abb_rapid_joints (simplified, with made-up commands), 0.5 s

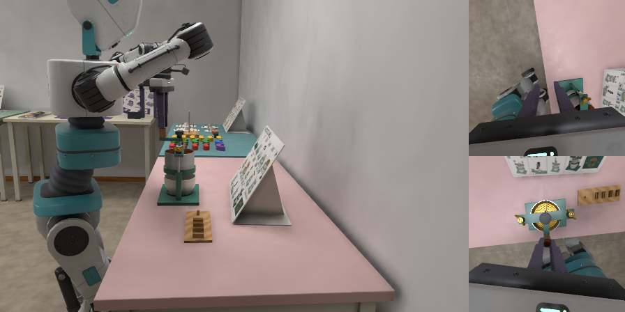R joints 120 18 -92 115 -61 84 131, 301 -15 280, 0 0 -100, -58 -81 0, 16. L joints 114 52 -84 130 118 -99 -30, 300 185 290, 0 0 -100, 93 -36 0, 38. Torso joints 384. Base. Camera -62 -1310 474, 45 87 -23, 89 -45 4
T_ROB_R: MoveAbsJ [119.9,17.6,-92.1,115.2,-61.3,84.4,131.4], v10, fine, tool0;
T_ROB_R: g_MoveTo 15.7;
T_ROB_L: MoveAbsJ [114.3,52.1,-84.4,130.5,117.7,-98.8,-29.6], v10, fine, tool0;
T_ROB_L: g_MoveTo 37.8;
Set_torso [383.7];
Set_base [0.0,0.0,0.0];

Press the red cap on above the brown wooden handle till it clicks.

T_ROB_R: MoveAbsJ [119.8,17.5,-92.2,115.3,-61.5,84.2,131.5], v10, fine, tool0;
T_ROB_R: g_MoveTo 30.7;
